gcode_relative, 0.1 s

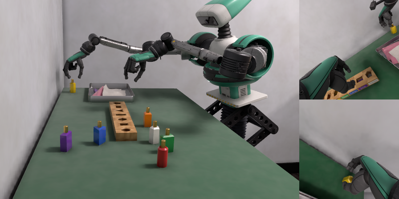R 780 -324 101, -1 0 -100, 98 -22 -1, 37, tips 15 21 124, 24 73 126, 6 73 125, -10 40 66, -22 39 59. L 582 55 156, 26 -6 -96, -96 12 -26, 14, tips 15 -26 124, 15 -67 125, 6 -43 74, -10 -40 66, -22 -39 60. Base. Camera 960 1235 370, -36 -90 -24, -93 36 5

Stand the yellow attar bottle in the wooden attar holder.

T1 G91 G1 X0.5 Y-9.2 Z-0.4 A0.0 B0.0 C0.0 S38.0
T2 G91 G1 X0.0 Y0.0 Z0.0 A0.0 B0.0 C0.0 S14.6
